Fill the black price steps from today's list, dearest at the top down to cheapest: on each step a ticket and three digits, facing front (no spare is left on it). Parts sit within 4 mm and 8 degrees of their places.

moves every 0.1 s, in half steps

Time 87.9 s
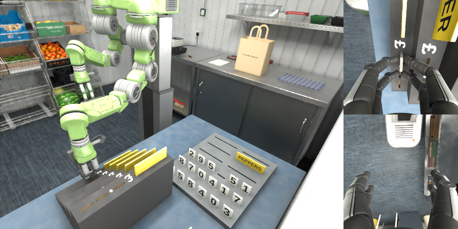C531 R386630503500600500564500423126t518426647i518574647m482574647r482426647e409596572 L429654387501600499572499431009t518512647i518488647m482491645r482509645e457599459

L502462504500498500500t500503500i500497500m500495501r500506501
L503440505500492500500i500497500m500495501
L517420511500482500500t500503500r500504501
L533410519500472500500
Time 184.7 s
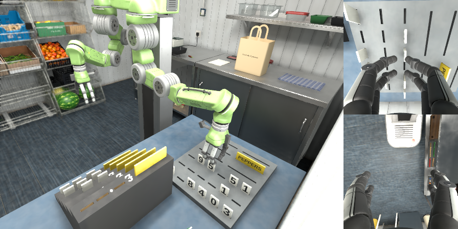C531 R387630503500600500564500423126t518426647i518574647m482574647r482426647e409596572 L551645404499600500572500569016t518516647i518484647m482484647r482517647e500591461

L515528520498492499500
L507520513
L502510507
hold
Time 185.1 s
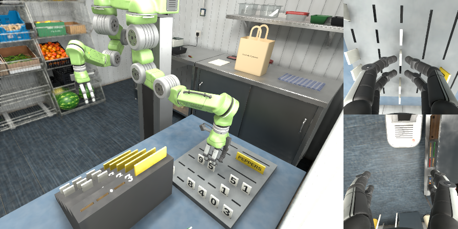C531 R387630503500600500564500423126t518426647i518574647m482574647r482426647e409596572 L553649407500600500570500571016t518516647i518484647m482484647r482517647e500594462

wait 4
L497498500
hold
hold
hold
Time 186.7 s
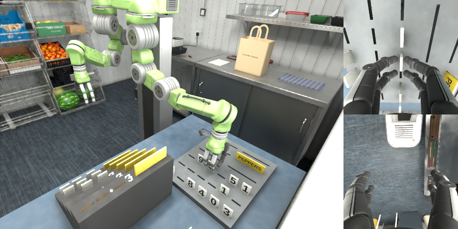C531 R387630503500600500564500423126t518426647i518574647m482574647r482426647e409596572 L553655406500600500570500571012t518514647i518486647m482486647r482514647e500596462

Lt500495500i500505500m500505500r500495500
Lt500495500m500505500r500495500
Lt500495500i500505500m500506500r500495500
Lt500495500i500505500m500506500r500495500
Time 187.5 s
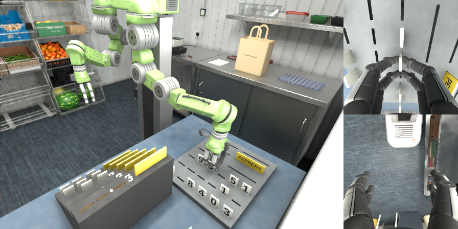C531 R387630503500600500564500423126t518426647i518574647m482574647r482426647e409596572 L553655406500600500570500571001t518508647i518491646m482495646r482506646e500596462

Li500525486
Li500525486
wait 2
L499492502
L499486502
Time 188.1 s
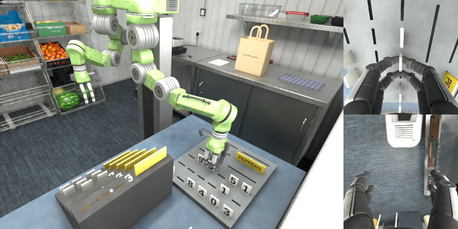C531 R387630503500600500564500423126t518426647i518574647m482574647r482426647e409596572 L553655406500600500570500571000t518507646i518491646m482495646r482505645e500596462

L499482502
L499482502
L500482503
L500480503
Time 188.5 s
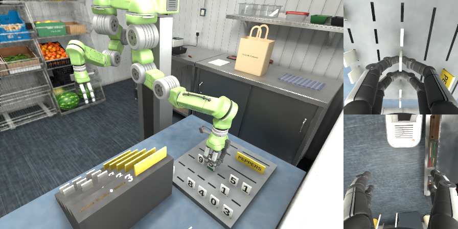C531 R387630503500600500564500423126t518426647i518574647m482574647r482426647e409596572 L553652406500600500570500571000t518507646i518491646m482495646r482505645e500595462

L499478502
L499478502
L499482502
hold
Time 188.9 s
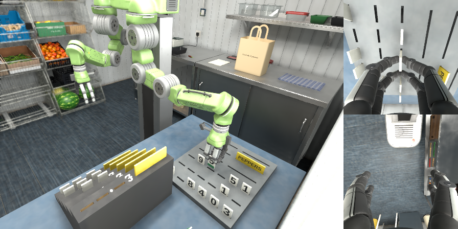C531 R387630503500600500564500423126t518426647i518574647m482574647r482426647e409596572 L553647406500600500570500571000t518507646i518491646m482495646r482505645e500593462

hold
hold
L498468499501510496500
L495434496499522492500
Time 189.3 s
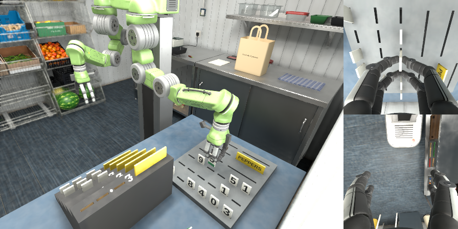C531 R387630503500600500564500423126t518426647i518574647m482574647r482426647e409596572 L553643406502600500574498568000t518507646i518491646m482495646r482505645e500592462

L489414488499532489500
L481414479500538487500
L467422458500542484500
L452432439498544483500
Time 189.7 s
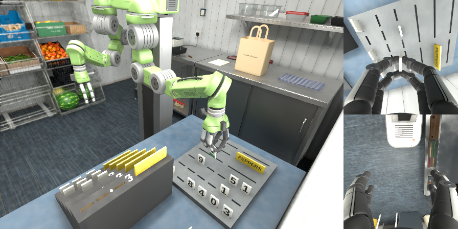C531 R387630504500600500564500423126t518426647i518574647m482574647r482426647e409596572 L548626399512599497589490544000t518507646i518491646m482495646r482505645e497587460

L439448429498544483500e474500469
L432462425498542483500
L425470427498540483500
L421472429497538485500
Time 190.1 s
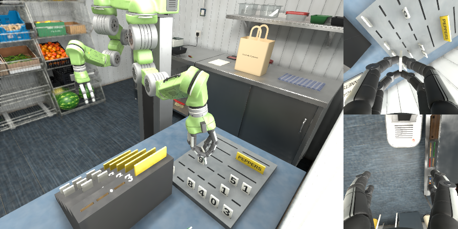C531 R387630503500600500564500423126t518426647i518574647m482574647r482426647e409596572 L533618383523597491596479516000t518507646i518491646m482495646r482505645e490587454

L418472432496538486500
L417470437497536488500
L415468440496534489500
L414464444496534489500
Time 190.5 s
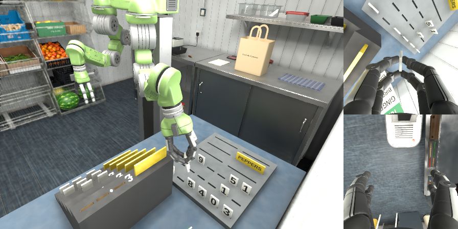C531 R387630503500600500564500423126t518426647i518574647m482574647r482426647e409596572 L516612368528594482595470491000t518507646i518491646m482495646r482505645e483586448

L412464450496532489500
L409460453495532491500
L408458458495530493500
L407458462497528495500
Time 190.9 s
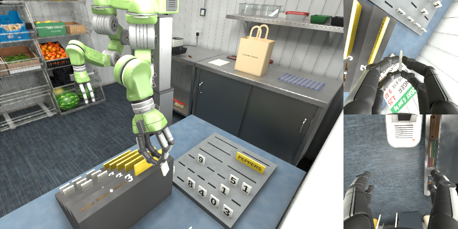C531 R386630503500600500564500423126t518426647i518574647m482574647r482426647e409596572 L496604358530592473588463471000t518507646i518491646m482495646r482505645e475583443

L405460468497526495500
L404460472497526495500
L402462476497524495500
L398466480498522496500
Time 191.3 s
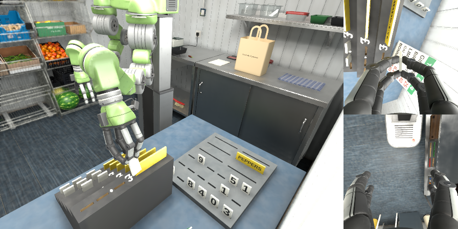C531 R387630503500600500564500423126t518426647i518574647m482574647r482426647e409596572 L476596351528590467580459456000t518507646i518491646m482495646r482505645e466579439

L395474488498520499500e456488485
L394482495498520499500
L395498501498520499500
L395514506497518500500
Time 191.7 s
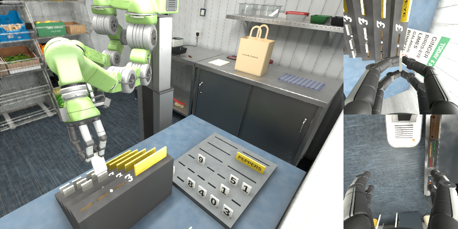C531 R386630503500600500564500423126t518426647i518574647m482574647r482426647e409596572 L453594349524589462572457446000t518507646i518491646m482495646r482505645e456577437

L402534514499514502500
L411552519500514503500
L426570523500512503500
L439584523500512503500
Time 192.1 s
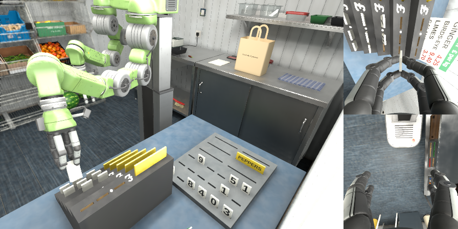C531 R386630503500600500564500423126t518426647i518574647m482574647r482426647e409596572 L435607352520590460567458439000t518507646i518491646m482495646r482505645e450582441

L455588521502510504500
L468584518502508504500
L481570511502504504500
L492556507500504503500
